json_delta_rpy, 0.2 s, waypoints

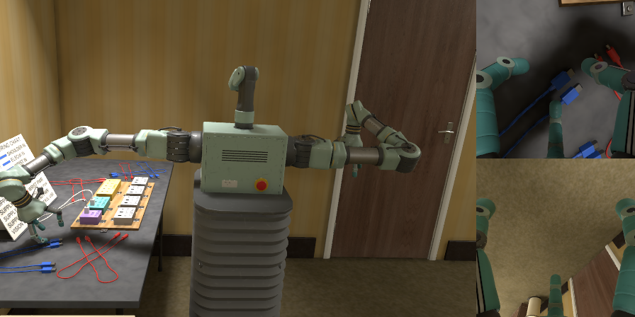R 232 -473 274, 0 0 -100, 100 0 0, 142, tips 0 -82 147, 71 41 147, -71 41 147. L 59 671 46, 35 -35 -87, 30 -84 46, 70, tips 0 43 146, 37 -22 145, -37 -22 145. Base. Camera -1246 154 719, 96 -11 -27, -9 -99 7

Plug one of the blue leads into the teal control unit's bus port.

{"right": {"position": {"x": -0.3, "y": -0.1, "z": 0.0}}, "left": {"position": {"x": 3.5, "y": 0.8, "z": -12.2}, "rotation": {"roll": 0.2, "pitch": -0.1, "yaw": 0.1}, "thumb": {"thumb_x": 0.0, "thumb_y": 0.7, "thumb_z": -0.7}, "index": {"index_x": 0.0, "index_y": 0.5, "index_z": -0.8}, "middle": {"middle_x": 0.1, "middle_y": 0.3, "middle_z": -0.2}}}
